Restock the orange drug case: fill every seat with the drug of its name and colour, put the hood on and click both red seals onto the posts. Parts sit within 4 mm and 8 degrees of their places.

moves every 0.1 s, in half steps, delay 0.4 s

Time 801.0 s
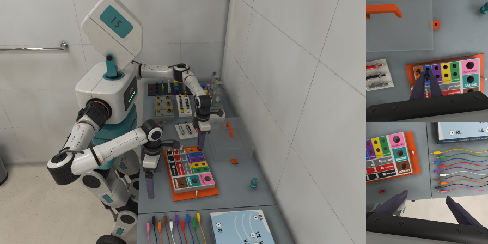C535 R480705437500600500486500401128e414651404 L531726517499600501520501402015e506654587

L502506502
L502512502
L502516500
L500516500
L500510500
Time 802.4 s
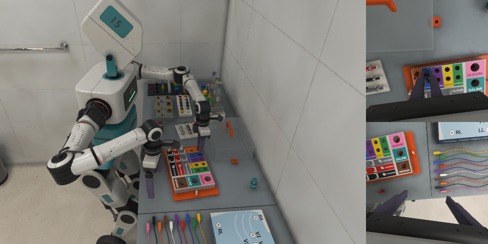C535 R480705437500600500486500401128e414651404 L531732517499600500520500402015e506657587

hold
hold
hold
hold
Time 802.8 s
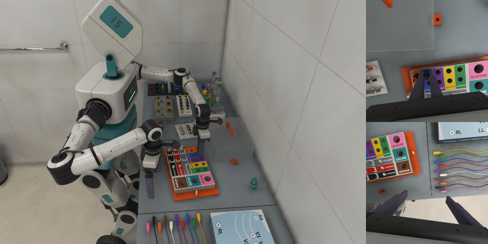C535 R480705437500600500486500401128e414651404 L531735517499600501520501402015e506659587

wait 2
L500472500
L500442502500500500505
L498422514
L494420533
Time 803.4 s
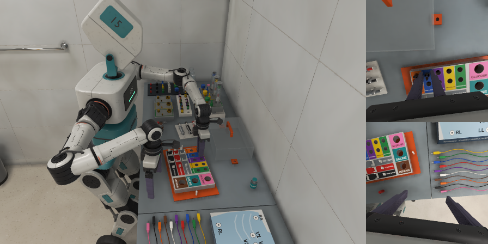C535 R480705437500600500486500401128e414651404 L531735517499600500520500402024e506659587

L486448563
L481482590500502500500
L479500604
L479504604500502502500e487492607
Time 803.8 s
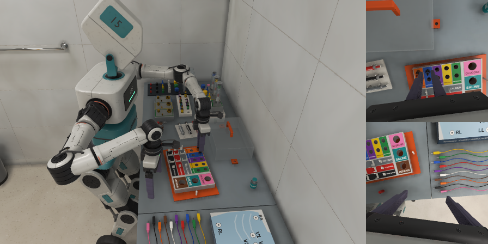C535 R480705437500600500486500401128e414651404 L531720521500600500520500402029e506651592

L479506604502504502500e479494602
L479508604
L479508606502502502500
L479506606
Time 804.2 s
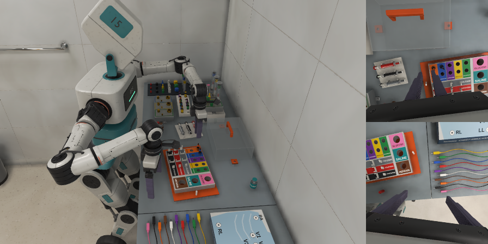C535 R480705437500600500486500401128e414651404 L527717539501600500519500402029e505649614

L479506604502502500500
L479506602502504500500
L479506604
L479506604
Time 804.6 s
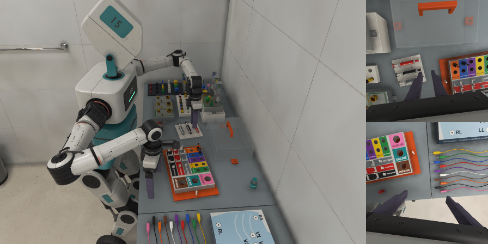C535 R480705437500600500486500401128e414651404 L522719565500600500517500401029e498650637

L479506604502502502500e429504570
L479506602502504502500
L479504602
L479506604500502500500
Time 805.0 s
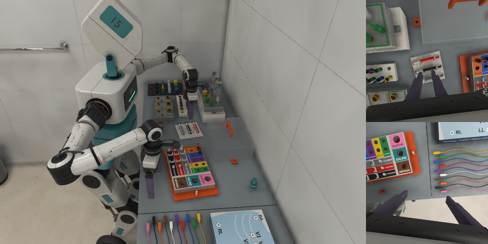C535 R480705437500600500486500401128e414651404 L518720585500600500515500401029e484653656

L479506604
L479506604502502500500
L479506604502504500500
L481506602
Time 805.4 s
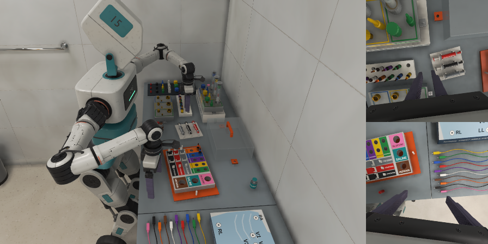C535 R480705437500600500486500401128e414650404 L513721611500600499513499401029e465654670

L481504602502502500500
L482504597502502500500
L484504577502502500500e453510506
L489504555e470510500
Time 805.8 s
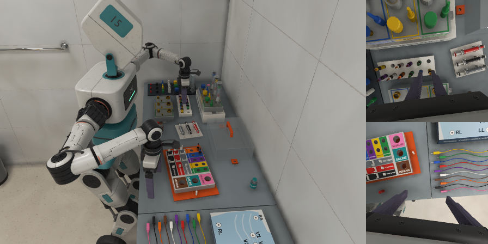C535 R480705437500600500486500401128e414650404 L509723634500600499511499401029e446657677

L494500530e486504498
Le496500498
hold
hold
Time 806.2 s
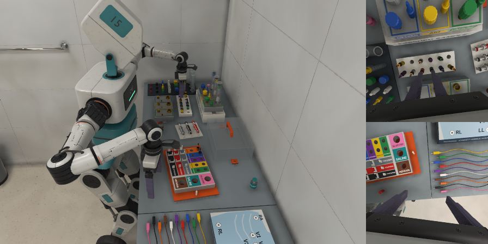C535 R480705437500600500486500401128e414651404 L506724650500600500509500400029e435658678

L500518498
L500534498
L500542498
L500542500
